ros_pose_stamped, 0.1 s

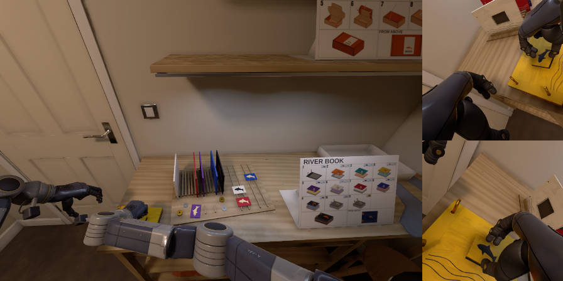R 471 265 45, 5 4 -100, 98 -18 4, 29, tips 15 26 124, 24 69 125, 6 71 125, -10 42 56, -22 42 51. L 504 439 117, 0 0 -100, -72 70 0, 63, tips 15 -7 125, 24 -86 126, 7 -86 125, -10 -40 66, -21 -40 59. Base. Camera 121 -6 666, 82 -9 -57, -11 -99 0
right_pose: {position: {x: 0.4710, y: 0.2647, z: 0.0446}, orientation: {x: 0.766, y: 0.642, z: 0.033, w: 0.000}}
right_gripper: {position: 0.0293}
right_thumb: {thumb_x: 0.0148, thumb_y: 0.0257, thumb_z: 0.1239}
right_index: {index_x: 0.0237, index_y: 0.0687, index_z: 0.1253}
right_middle: {middle_x: 0.0064, middle_y: 0.0713, middle_z: 0.1253}
right_ring: {ring_x: -0.0101, ring_y: 0.0422, ring_z: 0.0564}
right_little: {little_x: -0.0218, little_y: 0.0417, little_z: 0.0508}
left_pose: {position: {x: 0.5044, y: 0.4388, z: 0.1169}, orientation: {x: 0.388, y: -0.922, z: 0.002, w: 0.000}}
left_gripper: {position: 0.0634}
left_thumb: {thumb_x: 0.0153, thumb_y: -0.0074, thumb_z: 0.1246}
left_index: {index_x: 0.0237, index_y: -0.0861, index_z: 0.1257}
left_middle: {middle_x: 0.0066, middle_y: -0.0856, middle_z: 0.1250}
left_ring: {ring_x: -0.0097, ring_y: -0.0399, ring_z: 0.0659}
left_little: {little_x: -0.0214, little_y: -0.0395, little_z: 0.0591}
base: {forward: 0.0000, left: 0.0000, turn_left: 0.000}

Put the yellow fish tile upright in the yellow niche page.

right_pose: {position: {x: 0.4713, y: 0.2643, z: 0.0407}, orientation: {x: 0.765, y: 0.641, z: 0.051, w: 0.001}}
right_gripper: {position: 0.0143}
right_thumb: {thumb_x: 0.0160, thumb_y: 0.0334, thumb_z: 0.1219}
right_index: {index_x: 0.0235, index_y: 0.0663, index_z: 0.1248}
right_middle: {middle_x: 0.0062, middle_y: 0.0662, middle_z: 0.1239}
right_ring: {ring_x: -0.0102, ring_y: 0.0424, ring_z: 0.0563}
right_little: {little_x: -0.0214, little_y: 0.0417, little_z: 0.0507}
left_pose: {position: {x: 0.5043, y: 0.4386, z: 0.1171}, orientation: {x: 0.388, y: -0.922, z: 0.002, w: 0.000}}
left_gripper: {position: 0.0632}
left_thumb: {thumb_x: 0.0153, thumb_y: -0.0075, thumb_z: 0.1247}
left_middle: {middle_x: 0.0065, middle_y: -0.0857, middle_z: 0.1251}
left_ring: {ring_x: -0.0097, ring_y: -0.0399, ring_z: 0.0658}
left_little: {little_x: -0.0212, little_y: -0.0395, little_z: 0.0586}
base: {forward: 0.0001, left: -0.0001, turn_left: 0.000}
